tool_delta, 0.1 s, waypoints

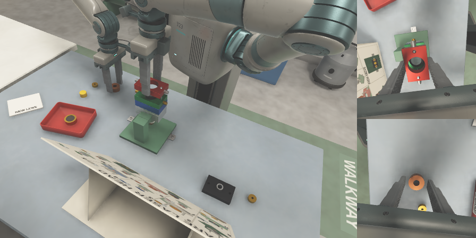R -208 622 749, 0 100 0, -44 0 -90, 56. L -40 442 544, 0 100 0, 43 0 90, 55. Camera 1495, 7 73 68, 100 -9 0

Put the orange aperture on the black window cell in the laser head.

R500500499500500500500 L501500511500500501490
